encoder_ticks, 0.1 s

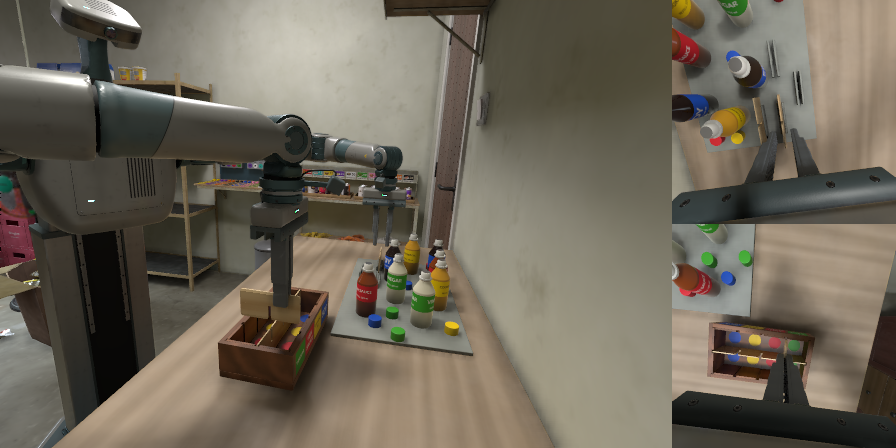R joints 95 10 -94 86 -85 87 -127, 615 38 924, 0 0 -100, 39 -92 0, 3. L joints 94 78 -97 99 -90 87 -44, 520 568 885, 0 0 -100, -90 -44 0, 26. Torso joints 646. Base. Camera 978 -325 1180, -56 79 -24, 81 59 4
3133,2163,976,3030,1083,3037,599,3,3115,2939,947,3171,1025,3032,1550,26,646,0,0,2048

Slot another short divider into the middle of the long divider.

3132,2163,976,3030,1082,3036,599,0,3111,2941,946,3173,1024,3027,1550,26,646,0,0,2048
